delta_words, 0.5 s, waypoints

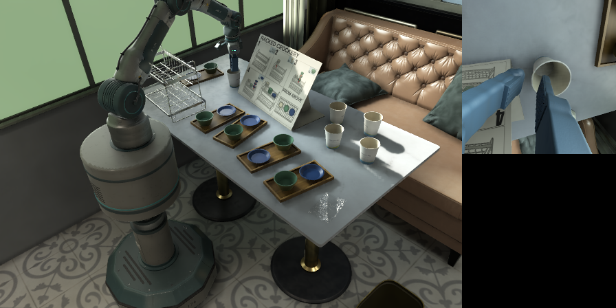R -48 846 1772, -2 99 14, -15 -14 98, 22. Base. Camera 1717, -4 62 79, 100 7 0

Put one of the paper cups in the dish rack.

R down 52 away 1 tipaway 0 close 15 B500500500
